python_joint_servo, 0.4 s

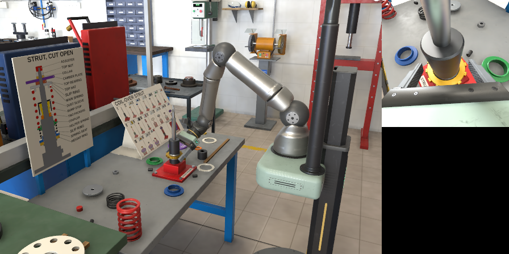R joints -3 48 -13 119 -78 -59 19, 548 96 813, 38 72 -59, 89 -46 0, 97. Torso joints 502. Base. Camera -172 1387 1483, 41 -84 -34, -90 -44 -1
arm.servo_j([-0.053, 0.840, -0.233, 2.071, -1.359, -1.037, 0.338])
arm.gripper.move(0.097)
torso.move(0.502)
base.move(0.000, 0.000, 0.000)

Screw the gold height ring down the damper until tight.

arm.servo_j([-0.063, 1.026, -0.286, 1.566, -2.063, -1.406, 0.437])
